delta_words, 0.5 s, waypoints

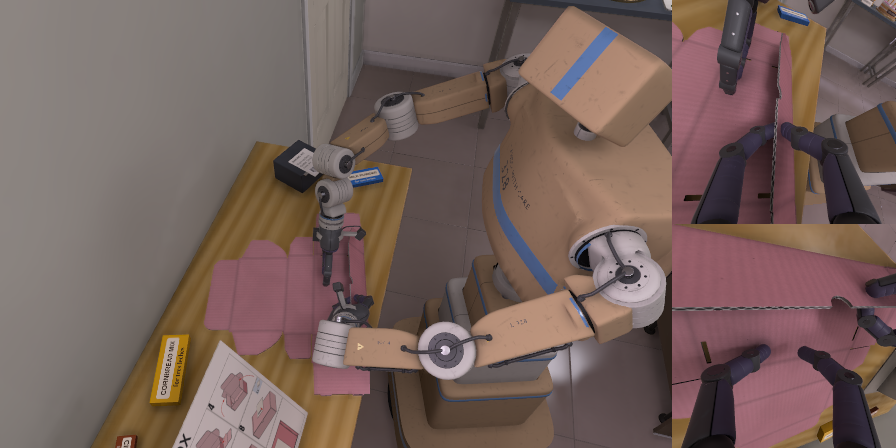R -20 1039 700, -9 93 -37, 5 -37 -93, 31, tips 0 -24 146, 0 24 146. L 53 1019 620, 18 59 78, 93 -36 5, 0, tips 0 3 143, 0 -10 145. Base. Camera 1067, 0 77 64, 100 -1 0

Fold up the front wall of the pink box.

R down 6 near 1 tipnear 1 open 9t500492502i500501501 L right 20 up 8 near 2 tipnear 1 tipleft 14t500475483i500541470 B500500500
